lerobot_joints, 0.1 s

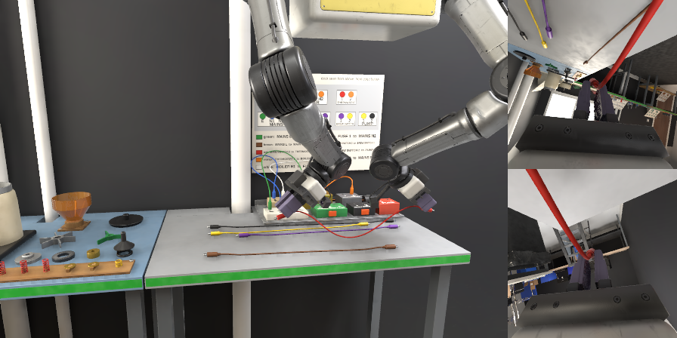R joints -45 6 -29 101 -55 -93 -32, -2 -227 112, -3 -75 -67, 98 -17 14, 11. L joints -43 2 -34 99 -56 -98 -29, -3 175 116, -5 73 -68, -97 -21 -15, 11. Torso joints 664. Base. Camera -770 379 368, 97 -16 -19, -16 -99 0
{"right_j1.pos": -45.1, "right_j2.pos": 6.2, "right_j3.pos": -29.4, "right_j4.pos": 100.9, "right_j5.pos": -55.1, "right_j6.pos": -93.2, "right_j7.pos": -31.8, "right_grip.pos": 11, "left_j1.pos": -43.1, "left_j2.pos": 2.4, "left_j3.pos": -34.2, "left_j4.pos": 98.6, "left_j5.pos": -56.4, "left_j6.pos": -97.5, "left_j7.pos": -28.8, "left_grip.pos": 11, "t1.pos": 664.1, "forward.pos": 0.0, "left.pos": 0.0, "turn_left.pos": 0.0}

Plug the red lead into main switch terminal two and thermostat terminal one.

{"right_j1.pos": -48.0, "right_j2.pos": 6.4, "right_j3.pos": -28.1, "right_j4.pos": 110.4, "right_j5.pos": -51.1, "right_j6.pos": -91.6, "right_j7.pos": -30.9, "right_grip.pos": 0, "left_j1.pos": -45.9, "left_j2.pos": 1.5, "left_j3.pos": -34.8, "left_j4.pos": 106.8, "left_j5.pos": -54.5, "left_j6.pos": -96.1, "left_j7.pos": -27.0, "left_grip.pos": 0, "t1.pos": 663.9, "forward.pos": -0.1, "left.pos": 0.2, "turn_left.pos": 0.0}
